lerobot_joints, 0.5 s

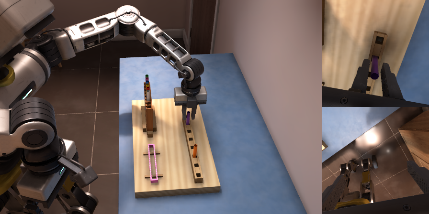R joints -16 135 37 102 -46 93 -146, 373 -278 1200, 0 0 -100, 0 -100 0, 110. L joints 101 49 -120 79 -78 71 -44, 511 335 907, 0 0 -100, 94 34 0, 22. Torso joints 424. Base. Camera 646 -572 1754, -19 72 -66, 97 26 0
{"right_j1.pos": -16.3, "right_j2.pos": 134.6, "right_j3.pos": 36.7, "right_j4.pos": 101.6, "right_j5.pos": -45.7, "right_j6.pos": 92.6, "right_j7.pos": -146.3, "right_grip.pos": 100, "left_j1.pos": 100.9, "left_j2.pos": 49.2, "left_j3.pos": -119.7, "left_j4.pos": 78.7, "left_j5.pos": -78.1, "left_j6.pos": 70.6, "left_j7.pos": -44.3, "left_grip.pos": 20, "t1.pos": 423.8, "forward.pos": 0.0, "left.pos": 0.0, "turn_left.pos": 0.0}

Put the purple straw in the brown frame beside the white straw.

{"right_j1.pos": -16.2, "right_j2.pos": 134.6, "right_j3.pos": 36.7, "right_j4.pos": 101.6, "right_j5.pos": -45.7, "right_j6.pos": 92.6, "right_j7.pos": -146.3, "right_grip.pos": 100, "left_j1.pos": 102.2, "left_j2.pos": 49.6, "left_j3.pos": -119.3, "left_j4.pos": 79.3, "left_j5.pos": -77.9, "left_j6.pos": 72.1, "left_j7.pos": -44.2, "left_grip.pos": 9, "t1.pos": 423.9, "forward.pos": -0.2, "left.pos": 0.0, "turn_left.pos": 0.0}
